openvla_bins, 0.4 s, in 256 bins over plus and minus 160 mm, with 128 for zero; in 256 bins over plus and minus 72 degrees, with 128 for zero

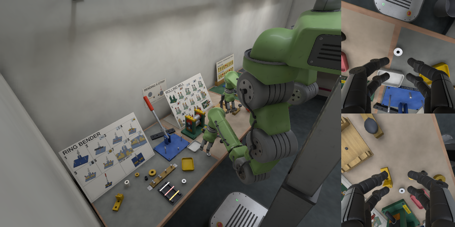R 407 -27 1254, 7 81 58, 27 54 -80, 39, tips 18 -27 146, 18 27 146, -18 28 147, -18 -27 146. L 215 201 1029, -7 76 64, -50 53 -68, 35, tips 18 26 146, 18 -25 146, -18 -26 146, -18 26 146. Base. Camera 841, -7 -81 -58

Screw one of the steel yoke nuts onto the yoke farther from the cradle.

128 128 128 128 128 128 78 128 128 128 128 128 128 128 128 128 128 128 128 128 132 130 128 128 128 72 128 128 128 128 128 128 128 128 128 128 128 128 128 128 128
